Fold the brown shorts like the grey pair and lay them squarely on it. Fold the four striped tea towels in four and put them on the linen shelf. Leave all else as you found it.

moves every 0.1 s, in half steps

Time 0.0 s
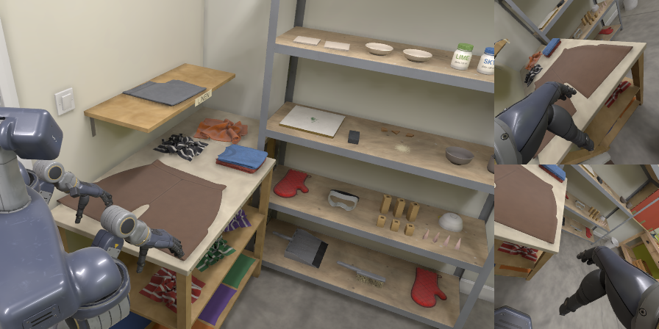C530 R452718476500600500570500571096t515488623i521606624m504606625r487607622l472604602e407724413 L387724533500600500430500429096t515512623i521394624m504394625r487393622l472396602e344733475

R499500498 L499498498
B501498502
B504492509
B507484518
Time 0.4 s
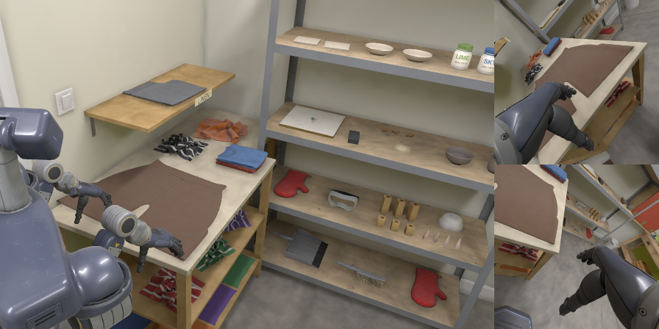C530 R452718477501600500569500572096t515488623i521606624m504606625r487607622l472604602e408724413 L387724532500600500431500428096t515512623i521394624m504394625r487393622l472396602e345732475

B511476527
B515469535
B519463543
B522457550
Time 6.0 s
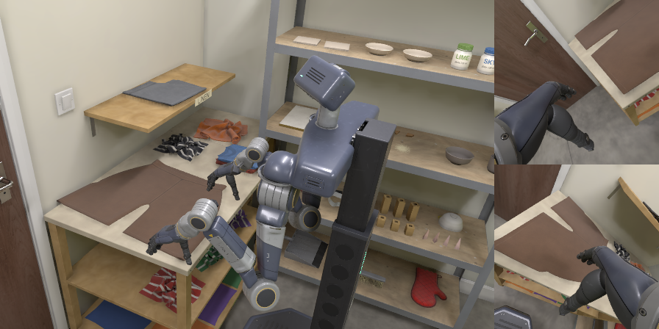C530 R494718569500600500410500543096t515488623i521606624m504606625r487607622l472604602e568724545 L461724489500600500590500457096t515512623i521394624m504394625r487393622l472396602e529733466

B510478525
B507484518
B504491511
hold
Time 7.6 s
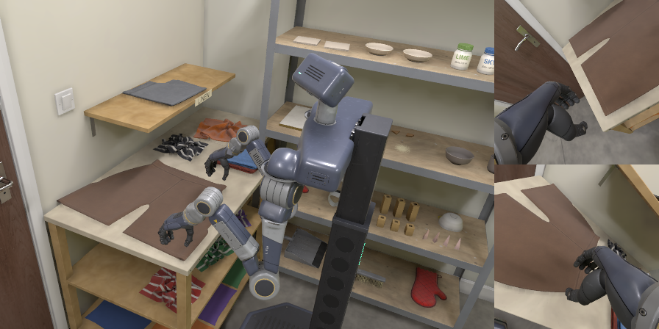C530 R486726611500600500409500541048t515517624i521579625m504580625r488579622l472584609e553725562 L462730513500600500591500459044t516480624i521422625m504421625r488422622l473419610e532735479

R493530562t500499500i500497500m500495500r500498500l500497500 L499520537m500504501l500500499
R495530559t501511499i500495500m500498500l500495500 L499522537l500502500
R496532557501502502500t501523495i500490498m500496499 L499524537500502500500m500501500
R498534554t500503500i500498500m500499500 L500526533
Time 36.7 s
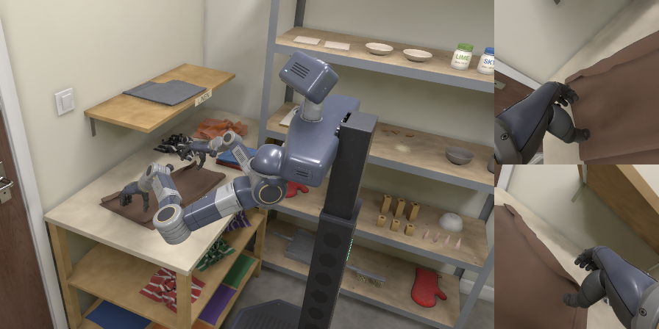C530 R455736649464593513413462532066t515506624i521587625m504587625r487588622l473590609e533723573 L411748579496600503587505451066t515494624i521413626m504412626r487413621l473414610e462695490

L511528493494500491500
L505516497
hold
hold
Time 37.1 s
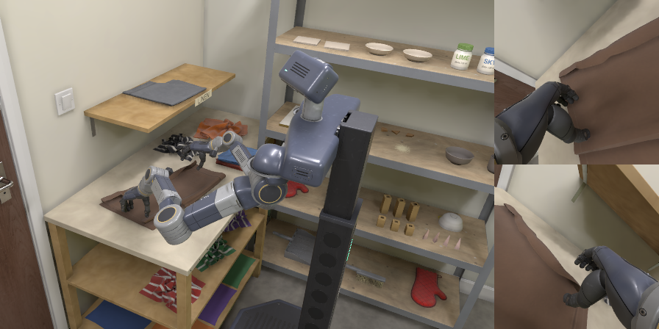C530 R455736649464593513413462532066t515506624i521587625m504587625r487588622l473590609e533723573 L412752578500600500587500451066t515494624i521413626m504412626r487413621l473414610e462696491

hold
L502502499
L502508499
L502510499
L502508501
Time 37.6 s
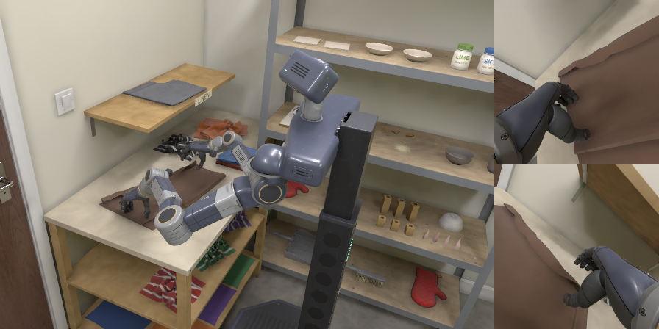C530 R455736649464593513413462532066t515506624i521587625m504587625r487588622l473590609e533723573 L412754578500600500587500451066t515494624i521413626m504412626r487413621l473414610e463697491

L502504501
hold
hold
L508500498m501500499
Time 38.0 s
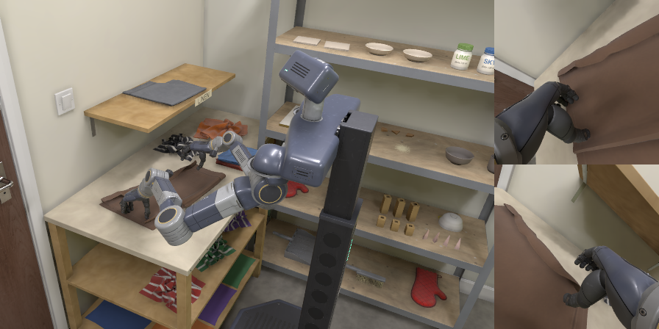C530 R455736649464593513413462532066t515506624i521587625m504587625r487588622l473590609e533723573 L412754578500600500587500451066t515494624i521413626m504412626r487413621l473414610e463697491

L515500494
L522500488
L526500487
L527500485e504502482
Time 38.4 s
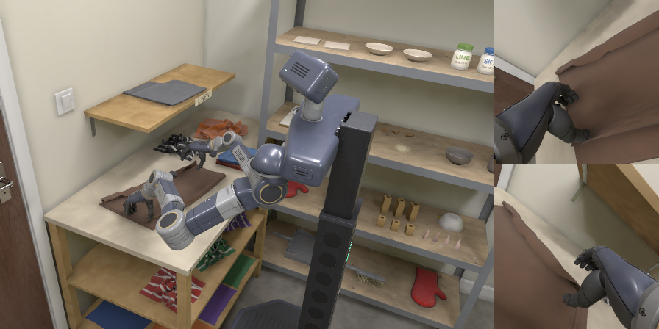C530 R455736649464593513413462532066t515506624i521587625m504587625r487588622l473590609e533723573 L417755576499600500587501451066t515493624i521412626m505412625r487413621l473414610e464699488

L527500487
L522500488
L516500492i500501500m499501501
hold
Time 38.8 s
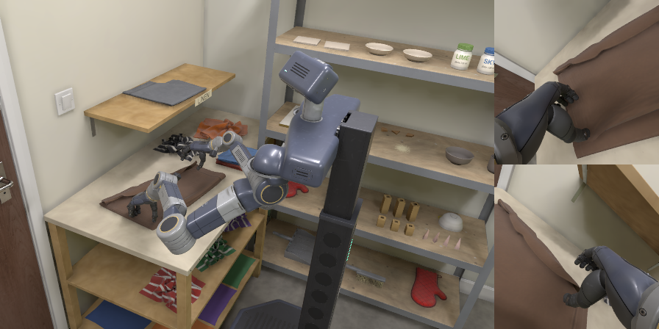C530 R455736649464593513413462532066t515506624i521587625m504587625r487588622l473590609e532723573 L420755573499600500587501451066t515493624i521412626m504412625r487413621l473414610e465699484

hold
Lm500502500
Lt499502500
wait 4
R495500497500502500500 L501484502503500503500
R488504493501506502500 L499468502504502507500i501501500
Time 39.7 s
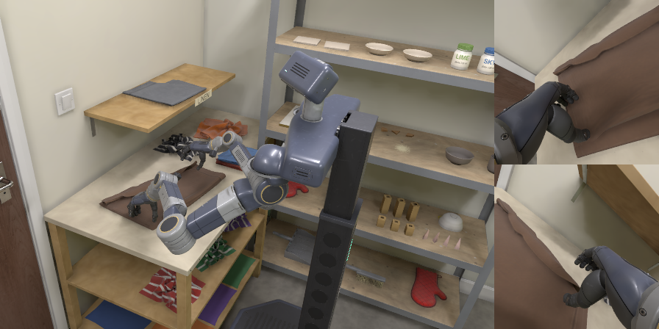C530 R454736649465593513413462532066t515506624i521587625m504587625r487588622l473590609e532723573 L420754574499600501587502451066t515494625i521413626m504413625r487413621l473414610e466699484

R480506489502508506500 L492458508507504511500
R476506488502510506500 L487456514510506514500t500499500i500500499m500499500
R474508486504512507500 L479464524511508518500i499500500
R474510486504510507500 L473476532511510520500e498498507
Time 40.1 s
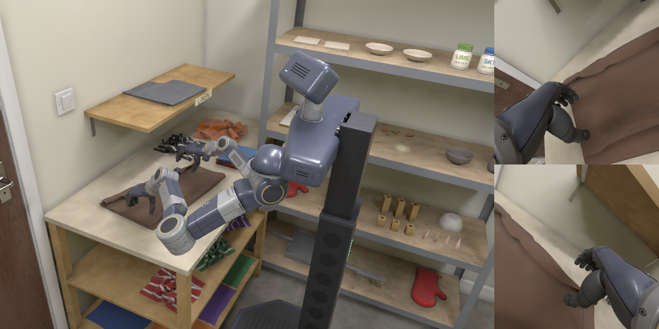C530 R448738646462591517418458538066t515506624i521587625m504587625r487588622l473590609e534722569 L417745577489599508584514448066t515494624i521413625m504413625r487413621l473414610e465698483

R476510488504508507500 L469486539513510519500e496500516
R477510490504510509500 L464488545513510519500
R476514488504508509500 L461492548513510519500
R476514486504508507500 L461494548514510521500
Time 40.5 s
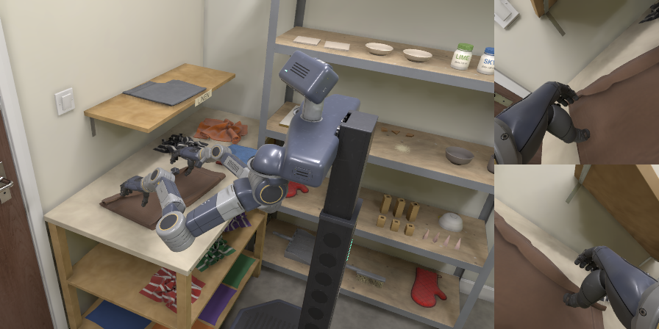C530 R442740643458588523423452542066t515506624i521587625m504587625r487588622l473590609e535721566 L408742587476595518577531444066t515494624i521413625m504413625r487413621l473414610e465699487

R478514485504508507500 L465500546515508519500
R476514486504506507500 L466506544515508519500
R476518486504504507500 L466512542515508519500
R478520487503502505500 L469518539515506519500
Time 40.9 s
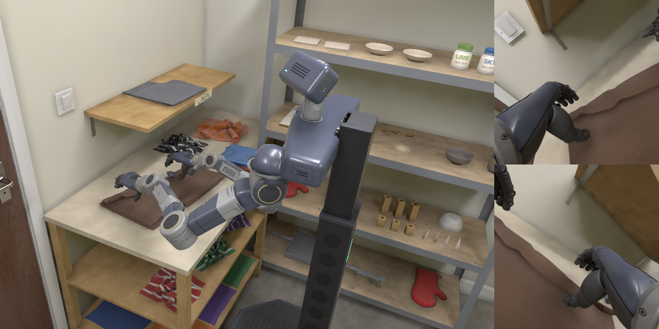C530 R436744640454585527428447544066t515506624i521587625m504587625r487588622l473590609e535719563 L399743597464588531568547443066t515494624i521413625m504413625r487413621l473414610e466704495

R482516488503502505500 L475518531512506515500
R490510492 L483516523509504510500
R497504495501502502500
R499500498 L501500502
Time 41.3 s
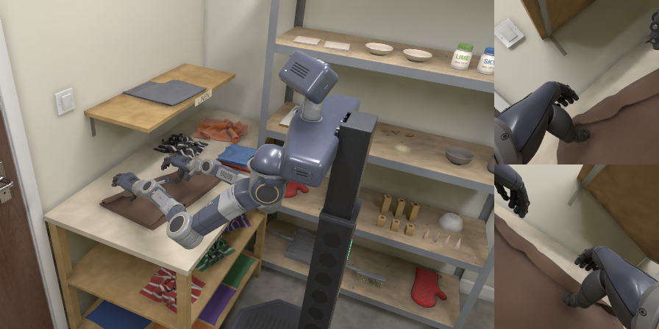C530 R433747639453583530430444544066t515506624i521587625m504587625r487588622l473590609e535718562 L395747603459583537562556444066t515494624i521413625m504413625r487413621l473414610e470710501

L502498499501500502500
hold
hold
hold
hold
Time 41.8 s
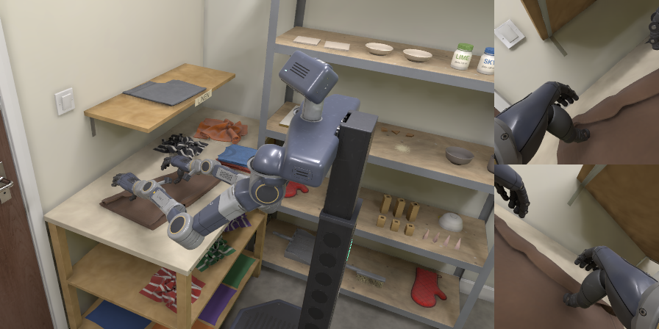C530 R433747638453583530430444544066t515506624i521587625m504587625r487588622l473590609e534718562 L394747603458583538561556445066t515494624i521413625m504413625r487413621l473414610e470710501

hold
R505500503
hold
R502498501
hold
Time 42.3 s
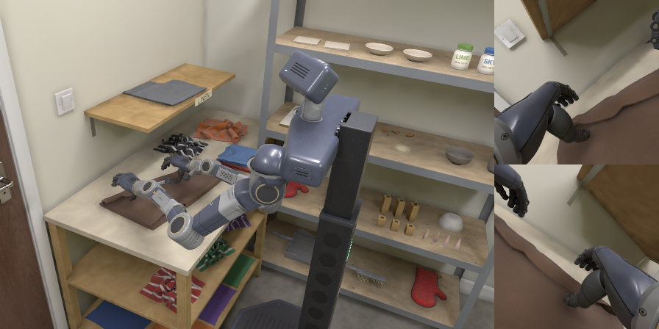C530 R433747639453583530430444544066t515506624i521587625m504587625r487588622l473590609e535718562 L395747603458583538562556445066t515494624i521413625m504413625r487413621l473414610e470710501

hold
R502498499
Re493502498 L502496501e489494499
Re490508494 Le484498494
R502498499e488514493 Le486506493
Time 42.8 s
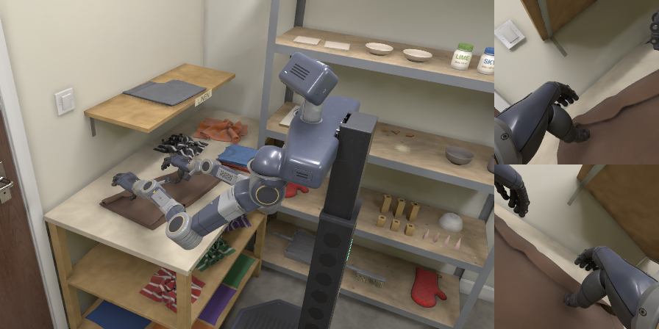C530 R433747639453583530430444544066t515506624i521587625m504587625r487588622l473590609e534719562 L395747603458583538561556445066t515494624i521413625m504413625r487413621l473414610e469710500

Re487516491 Le486510493
Re485518491 Le483512492
Re485520491 Le483512492
Re485518491 Le486512493
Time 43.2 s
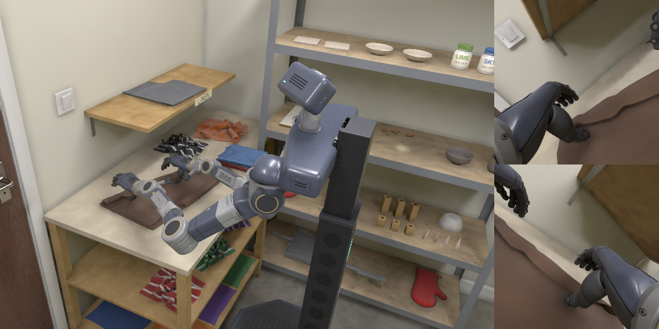C530 R433747639453583530430444544066t515506624i521587625m504587625r487588622l473590609e532723559 L395747603458583538562556445066t515494624i521413625m504413625r487413621l473414610e466713498

R502498501e486514493 L502498499e488510495
Re489512497 Le491506496
hold
hold
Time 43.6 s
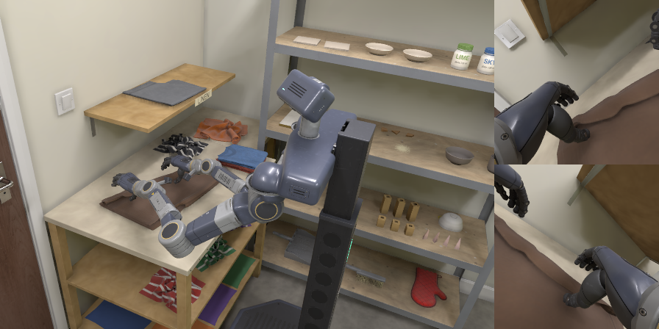C530 R433747639453583530430444544066t515506624i521587625m504587625r487588622l473590609e530726558 L394747603458583538562556445066t515494624i521413625m504413625r487413621l473414610e464715497

hold
hold
R499506502 L501506504
R495512505 L498510507
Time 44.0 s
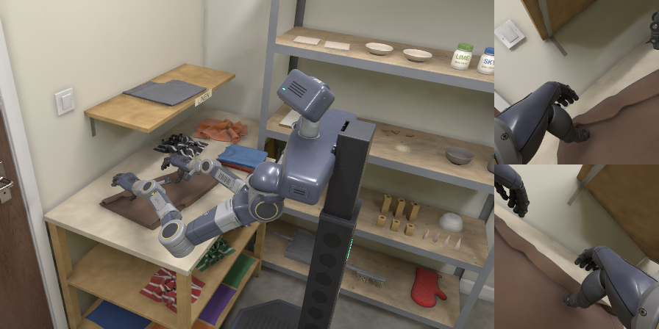C530 R433747639453583530430444544066t515506624i521587625m504587625r487588622l473590609e530726558 L394747603458583538561556445066t515494624i521413625m504413625r487413621l473414610e464715498

R492510508 L494510508
R488508511 L490508511
R485504512 L491504513
R481500513 L489498513
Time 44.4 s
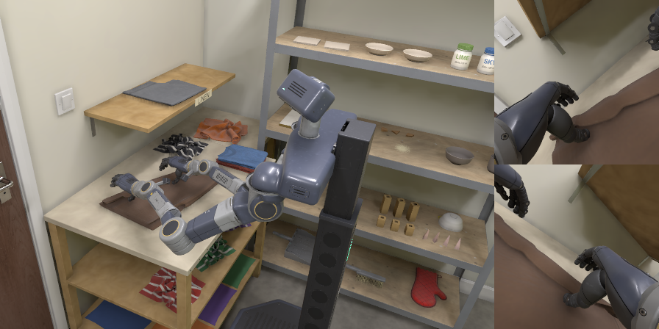C530 R430749641453583530430444544066t515506624i521587625m504587625r487588622l473590609e527726561 L392749605458583538562556445066t515494624i521413625m504413625r487413621l473414610e464715501

R479498514 L488498516
R479500516 L488500516
R479500516 L490500515t501500500
R479500516t500501501 L489498513
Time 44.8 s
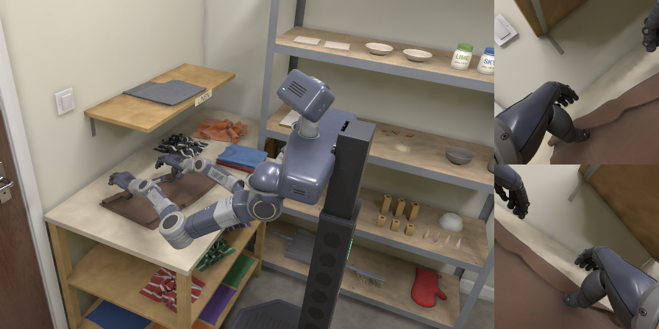C530 R425749644453583529430444544066t515506624i521587625m504587625r487588622l473590609e523725565 L389749609459583538562556445066t515494624i521413625m504413625r487413621l473414610e463713505

R479500514 L488498516
R477500514 L488498516
R477500516 L488500516t500499500
R479500516 L487500514
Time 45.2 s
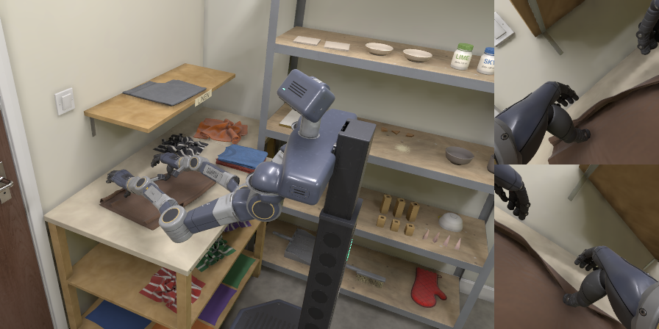C530 R420749648453583529429445544067t515506625i521587625m504587625r487588622l473590609e518722568 L386749612459583538562556445066t515494624i521413625m504413625r487413621l473414610e462711511

R479500516 L487498514
R479500516 L489498513
R479500516t500501499 L489500513
R479500516 L490498515
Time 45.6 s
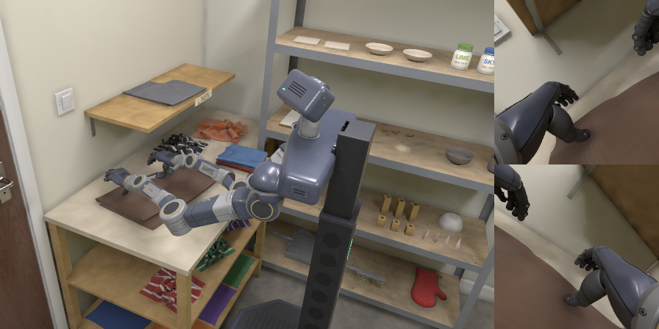C530 R415749651453583529429445544066t515506625i521587625m504587625r487588622l473590609e514720572 L383749615459583538562556445066t515494624i521413625m504413625r487413621l473414610e461708516

R479500514t500501499 L488498516
R481498515t500501500 L487498514
R481498515e478486520 L489498513
R481498513t500500501e478484520 L491498513
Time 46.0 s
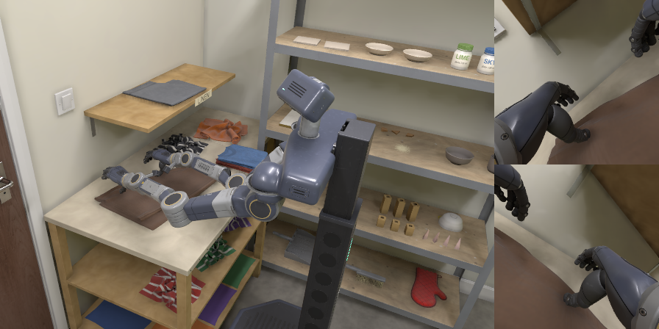C530 R410749655453583530429444544065t515507624i521587625m504587625r487588622l473590609e510717577 L380749618459583538562556444066t515494624i521413625m504413625r487413621l473414610e461705522

R484496510t500499500e484488519 L492498510
R490496509e490492515 L493496506
Re494494510
hold
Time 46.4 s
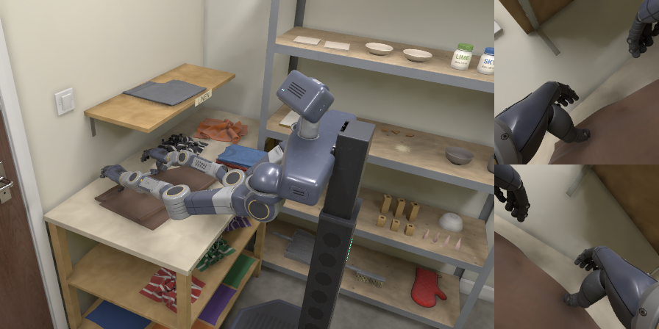C530 R407749656453583530430444544066t515506624i521587625m504587625r487588622l473590609e508715579 L377749620458583538561556445066t515494624i521413625m504413625r487413621l473414610e461701526

hold
L506500498
R504496499 L506496498
R510484497498498499500 L511480495497498497500
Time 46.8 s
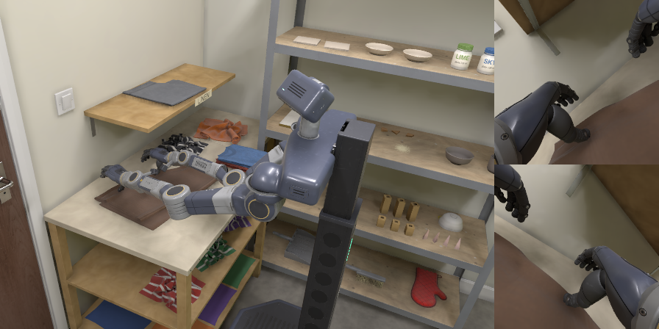C530 R407748656453583529429445544066t515506624i521587625m504587625r487588622l473590609e508716579 L378748620459583537562556445066t515494624i521413625m504413625r487413621l473414610e461701526

R519470495496498493500 L516462490494496493500
R535468491493496487500e490468476 L528460480491492488500
R548478487490496484500 L539468469488490485500
R560488486489496480500 L548478454485490481500e481460451
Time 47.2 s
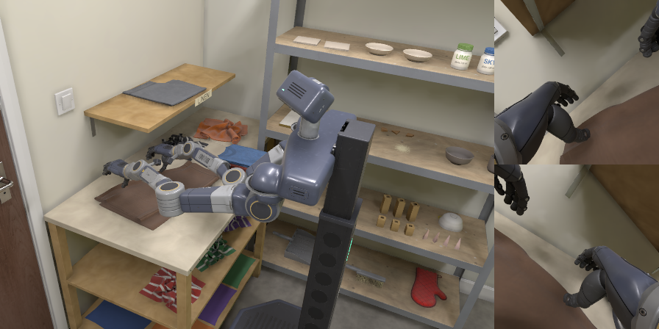C530 R416743654461589523423454545066t515506624i521587625m504587625r487588622l473590609e507711574 L384741615465589528570545445066t515494624i521413625m504413625r487413621l473414610e457693518

R571496486489496480500 L552486445484490479500e483460453
R577500486489496480500 L555494440484488477500
R581502485488494478500 L557496440484488477500
R581502485488494476500e500486485 L555496442484490477500
